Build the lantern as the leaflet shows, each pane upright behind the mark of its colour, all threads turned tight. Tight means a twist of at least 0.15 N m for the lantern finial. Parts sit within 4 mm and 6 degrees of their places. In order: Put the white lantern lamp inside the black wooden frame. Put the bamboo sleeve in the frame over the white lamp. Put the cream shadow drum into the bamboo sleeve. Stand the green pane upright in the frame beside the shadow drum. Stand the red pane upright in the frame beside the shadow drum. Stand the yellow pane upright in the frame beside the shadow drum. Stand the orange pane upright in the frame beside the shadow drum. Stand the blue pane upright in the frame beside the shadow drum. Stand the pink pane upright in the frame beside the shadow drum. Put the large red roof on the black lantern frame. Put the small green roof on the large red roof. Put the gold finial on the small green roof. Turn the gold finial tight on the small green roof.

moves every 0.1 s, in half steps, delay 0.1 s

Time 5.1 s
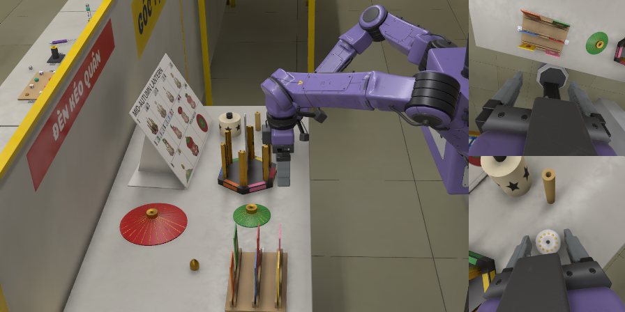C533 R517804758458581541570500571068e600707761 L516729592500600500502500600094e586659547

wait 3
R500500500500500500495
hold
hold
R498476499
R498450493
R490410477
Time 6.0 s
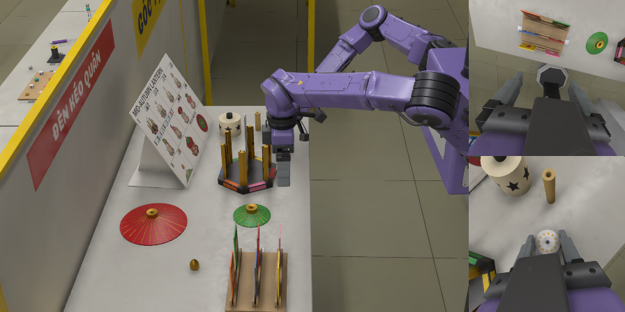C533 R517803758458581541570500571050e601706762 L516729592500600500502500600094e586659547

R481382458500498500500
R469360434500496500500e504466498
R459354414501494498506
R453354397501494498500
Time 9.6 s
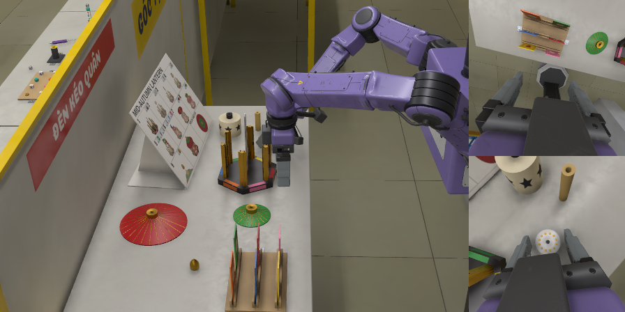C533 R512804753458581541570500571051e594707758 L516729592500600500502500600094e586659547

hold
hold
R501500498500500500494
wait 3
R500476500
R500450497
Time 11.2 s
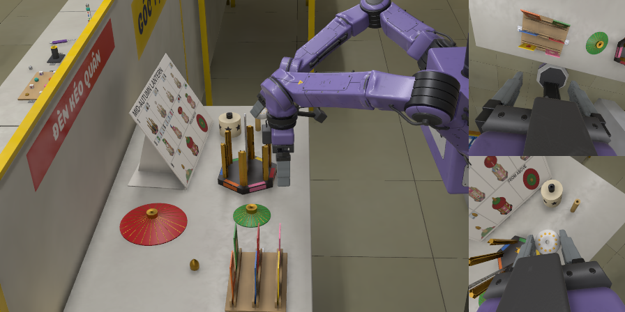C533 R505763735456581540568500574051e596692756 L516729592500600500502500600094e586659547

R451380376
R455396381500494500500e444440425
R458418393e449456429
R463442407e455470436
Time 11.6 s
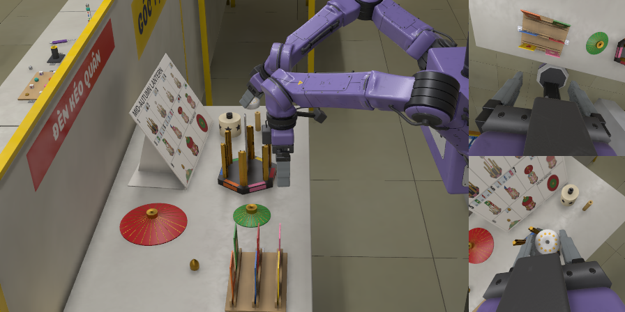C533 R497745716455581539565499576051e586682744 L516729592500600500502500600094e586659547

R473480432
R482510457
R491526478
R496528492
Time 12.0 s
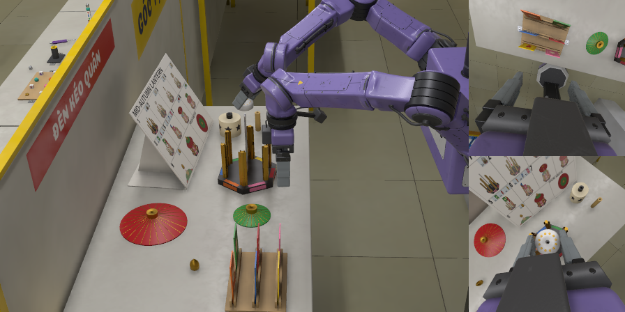C533 R493743706455581538565499576051e581680738 L516729592500600500502500600094e586659547

hold
hold
hold
hold
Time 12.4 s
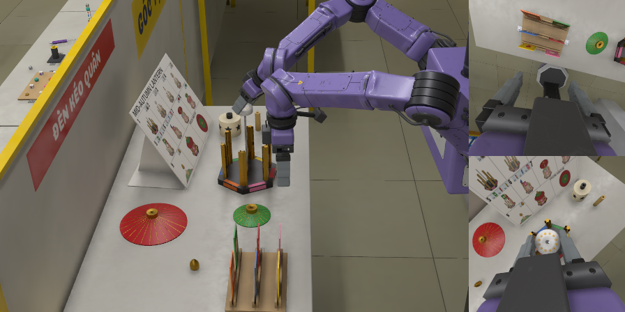C533 R493746706455581538564500576051e580681737 L516729592500600500502500600094e586659547

hold
R502502501
R502504501500498500500
R502506501
R503508500
R503510500
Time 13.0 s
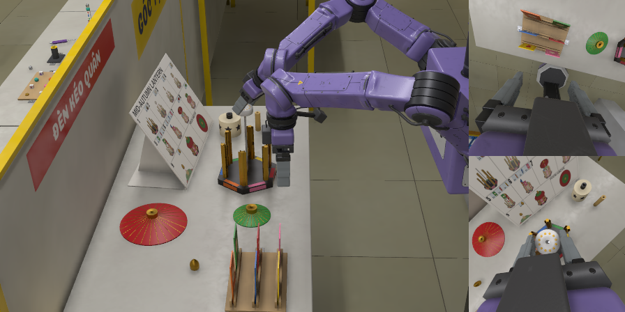C533 R493746706455581538564500577051e580681738 L516729592500600500502500600094e586659547

R502512501
R500512500
R500512500
R500510500
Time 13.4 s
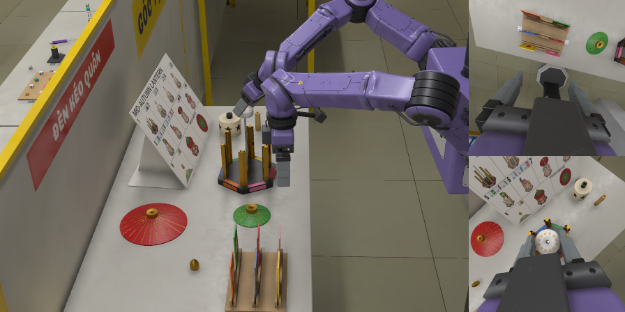C533 R493748706455581538564500577051e580682738 L516729592500600500502500600094e586659547

hold
hold
hold
hold
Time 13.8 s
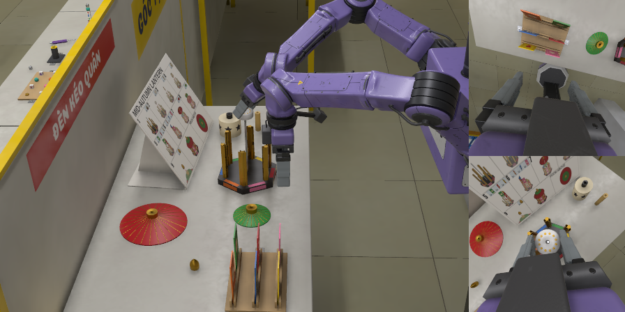C533 R493749706455581538564500577051e580682738 L516729592500600500502500600094e586659547

R500522500
R500546500e490522500
R500572500e484530498
R500584500e481538498
R500592500e479538494
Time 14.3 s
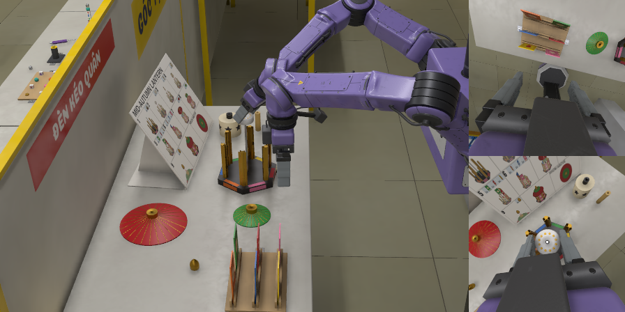C533 R493757706455581538564500577051e578686737 L516729592500600500502500600094e586659547

R502594501e479538492
R503596500e478540489
R503594500e478542489
R501590498
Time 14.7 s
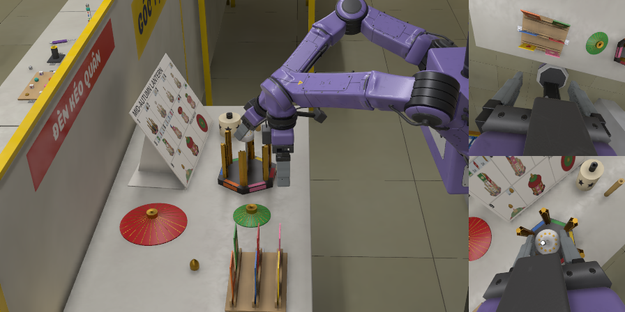C533 R493772707455581538564499577051e574692735 L516729592500600500502500600094e586659547

R500580500
R500564500
R500546500
R501526498
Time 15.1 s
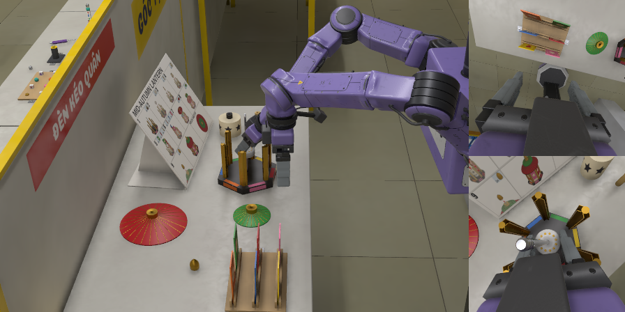C533 R493785707455581538564499577051e571697733 L516729592500600500502500600094e586659547

R503512500500500500510
hold
hold
R500500500
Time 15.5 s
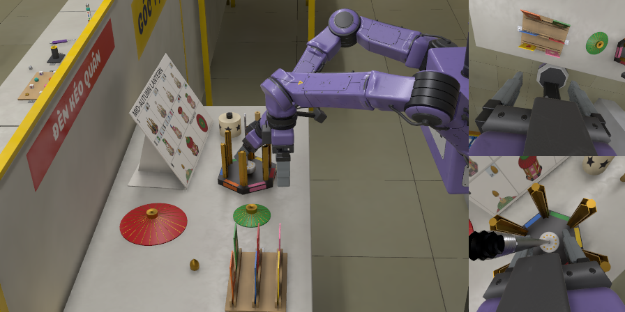C533 R493788706455581538564500577061e571698733 L516729592500600500502500600094e586659547

hold
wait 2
R500476500500500500497
R500448500e512478511
R499406502e523460520
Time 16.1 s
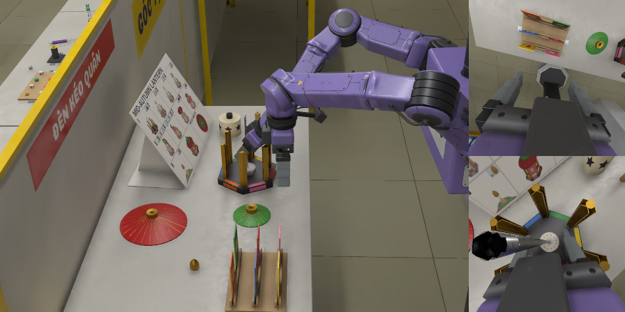C533 R493785707455581538564500577058e572697733 L516729592500600500502500600094e586659547

R499378504e531452526
R496360512500504500500
R495362524500506500495
R490378537500510500500
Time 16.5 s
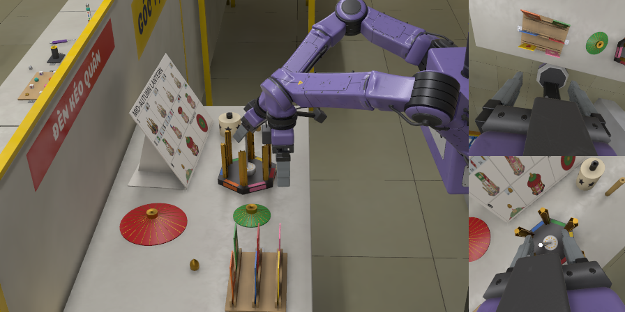C533 R493767708455581538564500577053e575691737 L516729592500600500502500600094e586659547

R485402554500510500500e527470518
R477434573500512500500e520492520
R473466592500514500495e513510522
R471500608500518500500
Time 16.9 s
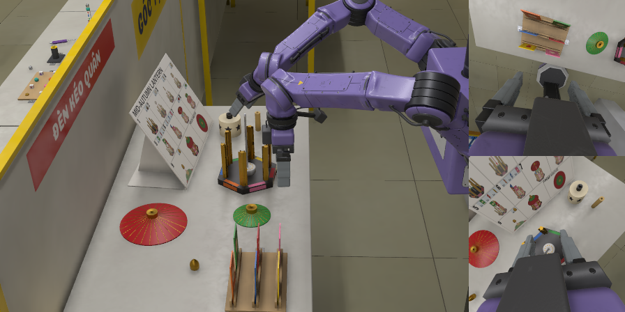C533 R490751718458581541569500572048e581685740 L516729592500600500502500600094e586659547

R475528624500522500491
R488548639500524500500
R507558648500526500500e518538536
R529562654502526501500e530542547
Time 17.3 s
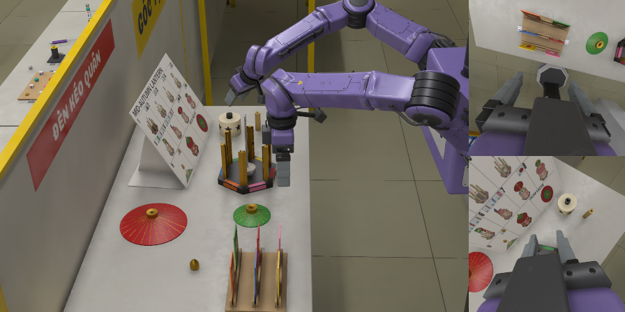C533 R487757740464581546578500562039e582689744 L516729592500600500502500600094e586659547

R548564656502526501500
R563562650502526501500
R569560637500524500500
R566552615500520500500
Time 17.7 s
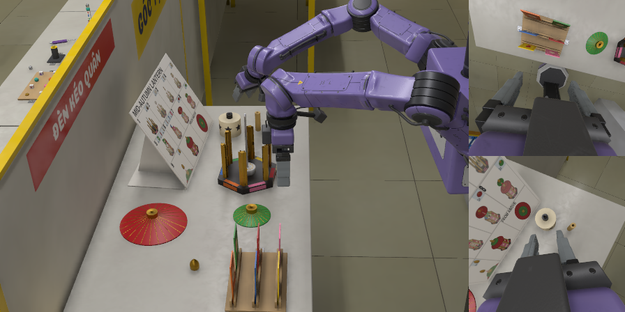C533 R495767764470581551586500550039e589695753 L516729592500600500502500600094e586659547

R559548594500514500500e544530538
R544554568500510500500
R530564543500508500500
R515560524
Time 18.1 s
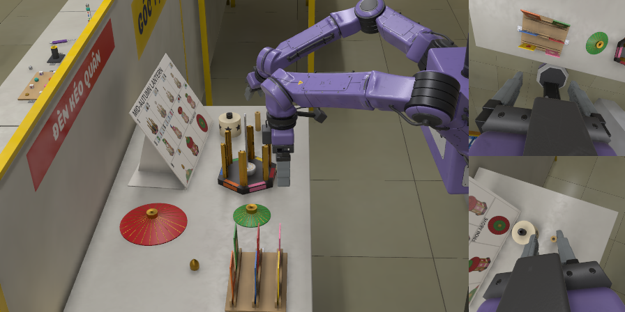C533 R503775777474581552590500544039e595699757 L516729592500600500502500600094e586659547

R506548509
R502528501
hold
hold
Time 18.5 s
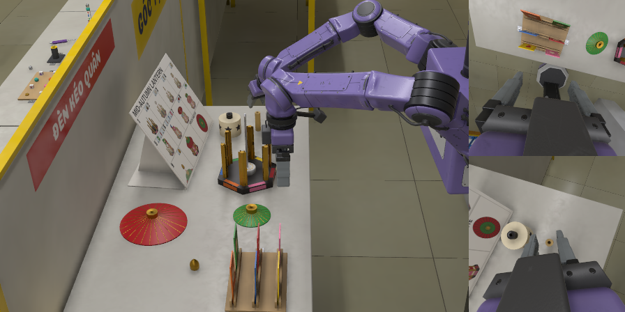C533 R504782779475581553590500543039e593701757 L516729592500600500502500600094e586659547

hold
hold
R500500500
R500508500
R500524500
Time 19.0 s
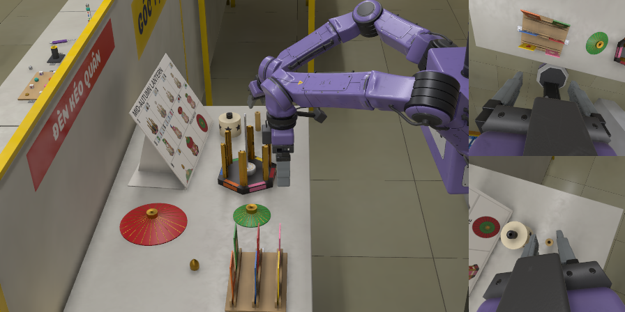C533 R504783779474581553590500543039e593701757 L516729592500600500502500600094e586659547

R502542501
R502552501
R500550500
R500542500
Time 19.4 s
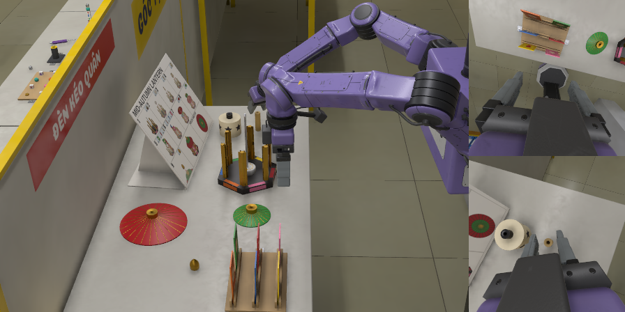C533 R504790779475581553590500543039e591704755 L516729592500600500502500600094e586659547

R501528498
hold
hold
hold
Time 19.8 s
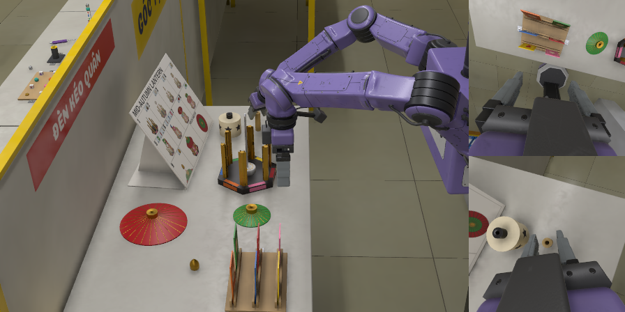C533 R504793779475581553590500543039e590705755 L516729592500600500502500600094e586659547

R500500500500500500475
hold
hold
hold
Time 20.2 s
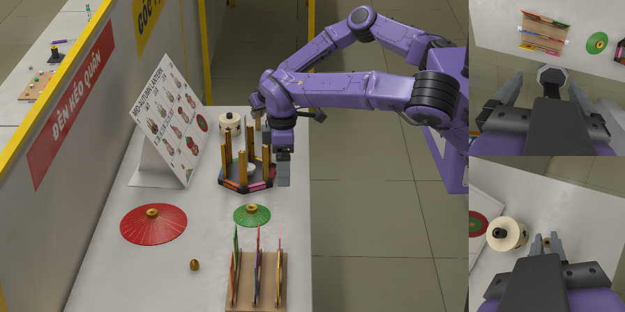C533 R504794779475581553590500543018e590705755 L516729592500600500502500600094e586659547

hold
R500500500500500500494
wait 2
R499478494
R498456483e514486508
R494424461500502500500e517472508
R492400434e509464502
R487384408500504500500e497452490
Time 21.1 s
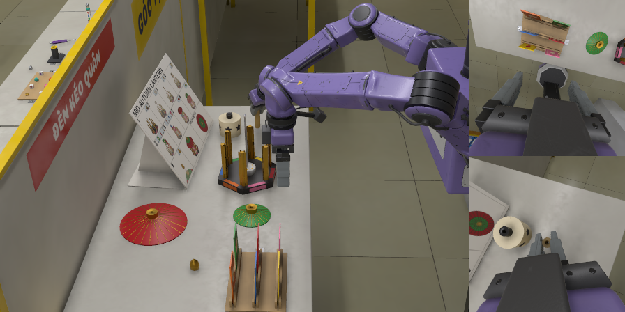C533 R504786776475581553590500543018e592701756 L516729592500600500502500600094e586659547

R483376387501504498500e488444479
R481376373501506498500e475442466
R481378368501506498500
R481380366500508500500
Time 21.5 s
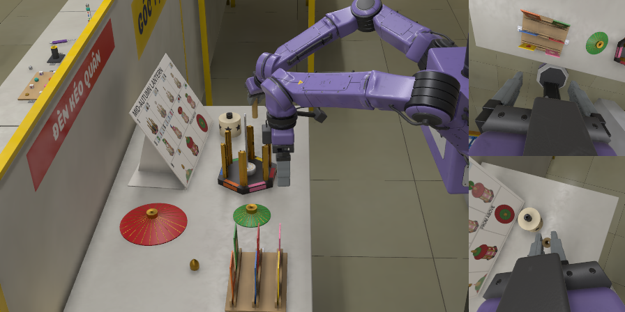C533 R501767758476581554591500541018e589692752 L516729592500600500502500600094e586659547

R482382364
R482386361500506500500e457438425
R480388360501506498500e457442418
R481398363501506498500e459448412
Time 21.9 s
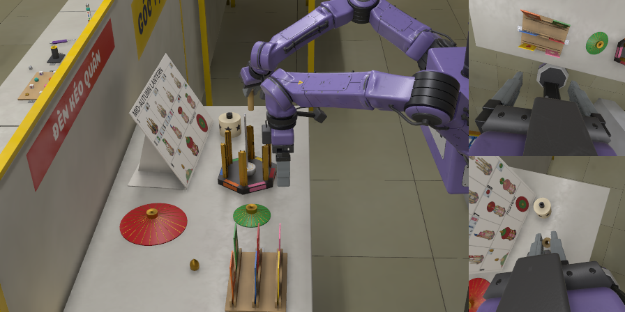C533 R498748736478581555593501537018e582682740 L516729592500600500502500600094e586659547

R480408370e463452410
R484428385500504500500e468464416
R486448402e473476427
R491482428
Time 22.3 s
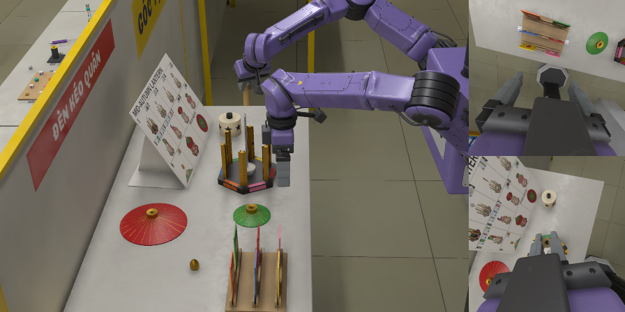C533 R495733715479581556594500535018e577675726 L516729592500600500502500600094e586659547

R492510454
R495524476
R497526490
hold
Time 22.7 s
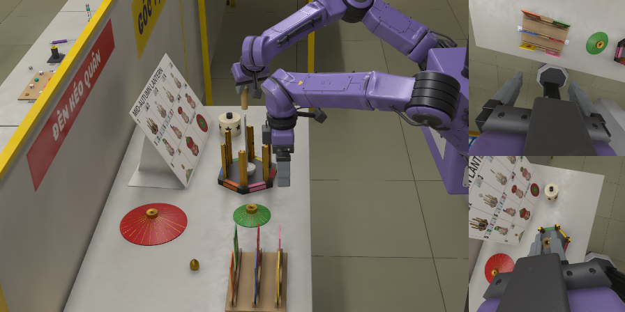C533 R494733707480581556594500534018e575675722 L516729592500600500502500600094e586659547

R502510501
hold
hold
hold
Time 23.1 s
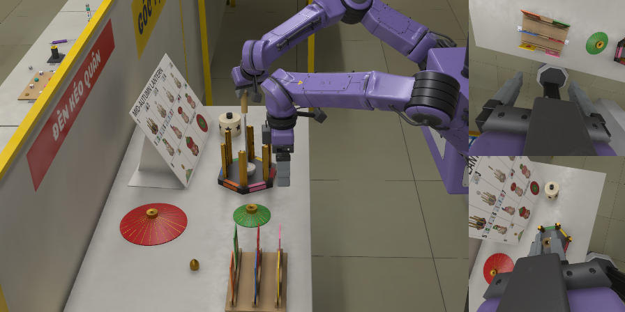C533 R494735707480581556594500535018e574676722 L516729592500600500502500600094e586659547

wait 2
R502502501
R502506501498500499500
R502510501
R499512502
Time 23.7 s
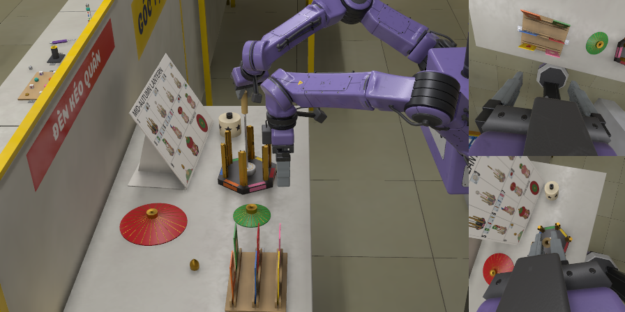C533 R494736707480581555594500535018e574676722 L516729592500600500502500600094e586659547

R499512502
R500512500
R500510500
R501508498
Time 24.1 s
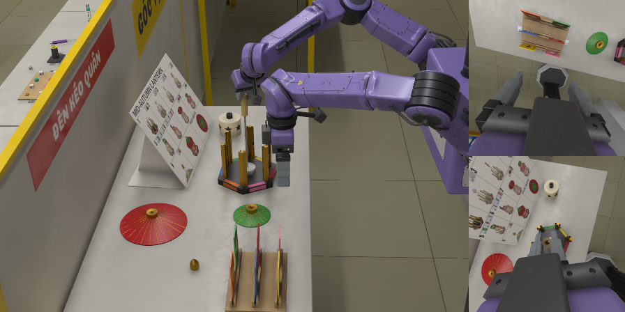C533 R494738707480581555594500535018e574677722 L516729592500600500502500600094e586659547

hold
hold
hold
R500520500
R500544500e489522504
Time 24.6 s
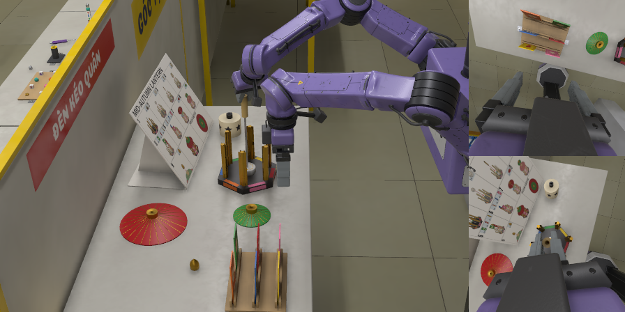C533 R494739707480581555594500535018e574677722 L516729592500600500502500600094e586659547

R500570500e485532504
R500584500e482538504
R500592500e483538500
R502594501e481540498
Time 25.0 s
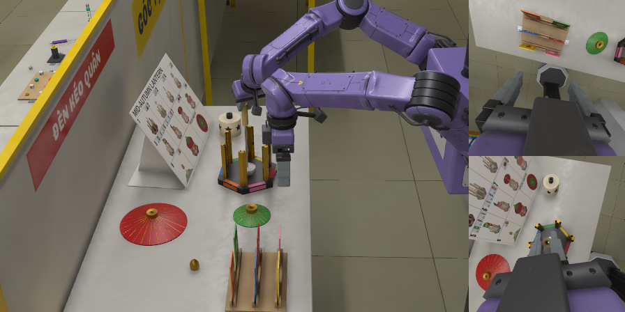C533 R494750707480581555594499534018e571682722 L516729592500600500502500600094e586659547

R502594501e481542496
R500594500e482542494
R500594500e480544490
R500594500e482546491
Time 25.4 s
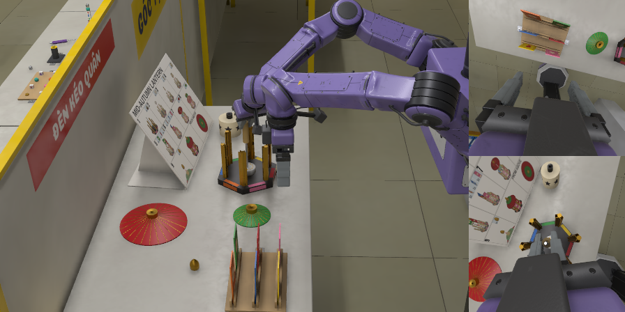C533 R494765708480581555594499534018e568689721 L516729592500600500502500600094e586659547

R501588498e483544490
R501580498e486542489
R501562498e490534493
R500544500
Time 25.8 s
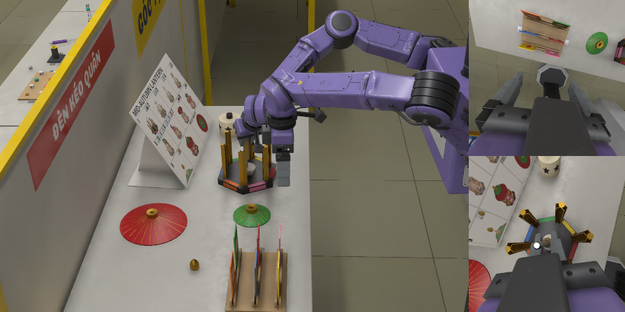C533 R494780707480581555594499534018e565696720 L516729592500600500502500600094e586659547

R500524500
R500512500500500500513
hold
hold
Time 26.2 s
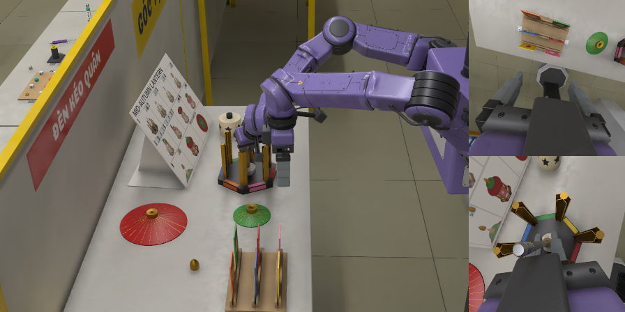C533 R494784707480581555594500535031e565698719 L516729592500600500502500600094e586659547

hold
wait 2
R502476501500500500503
R500450500
R500416500e515456514
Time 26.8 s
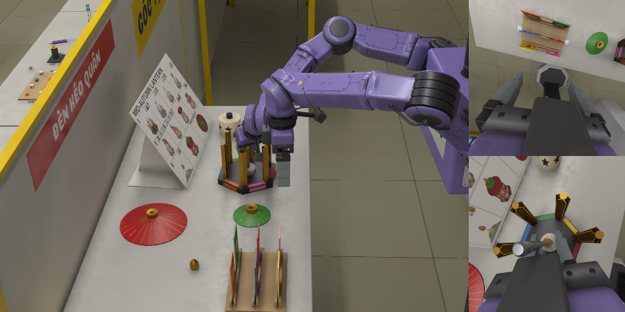C533 R494781707480581555594499534034e565696720 L516729592500600500502500600094e586659547

R500394500e521446516
R502378501e524440515
R502374501e525442514
R500378500e524446508
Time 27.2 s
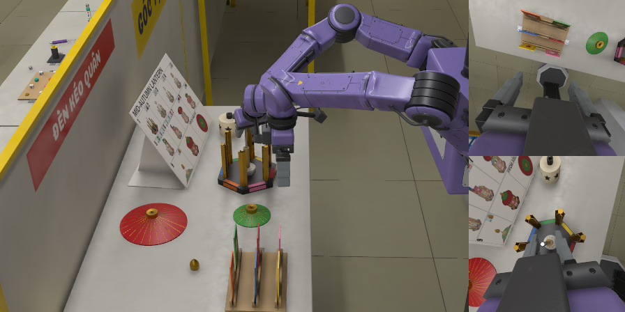C533 R494766708480581555594500535034e568690722 L516729592500600500502500600094e586659547

R500392503e522454507
R496416522500500500500e520466513
R491442546500496500500e521484528
R483480585500490500500e523506552
